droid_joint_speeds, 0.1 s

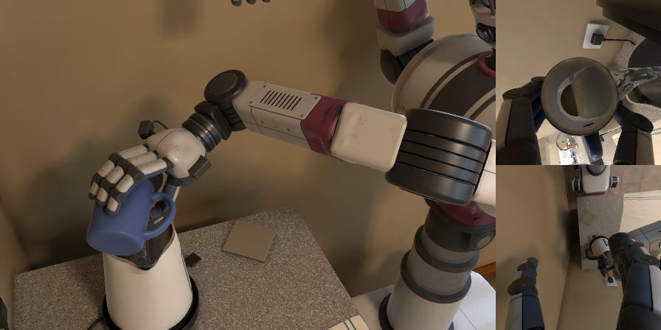R joints 163 5 21 49 -12 -114 -77, 474 -200 552, 0 0 -100, 0 100 0, 126, tips 0 -75 145, 23 74 147, 0 74 147, -23 74 147. L joints 121 -1 65 75 58 84 -81, 718 24 321, 84 38 -39, -38 -11 -92, 70, tips 0 44 145, 23 -39 147, 0 -43 147, -23 -41 146. Torso joints 243. Camera 730 547 828, -27 -71 -64, -94 34 2

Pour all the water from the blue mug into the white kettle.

[0.00, 0.00, 0.00, 0.01, 0.00, 0.00, 0.00, 0.00, 0.000, 0.000, 0.000, 0.000, 0.000, 0.000, 0.000, 0.000, 0.000, 0.000, 0.000, 0.000, 0.09, -0.22, -0.18, -0.09, -0.10, 0.17, -0.18, 0.56, 0.000, 0.000, 0.000, 0.000, 0.000, 0.000, 0.000, 0.000, 0.000, 0.000, 0.000, 0.000, 0.000]
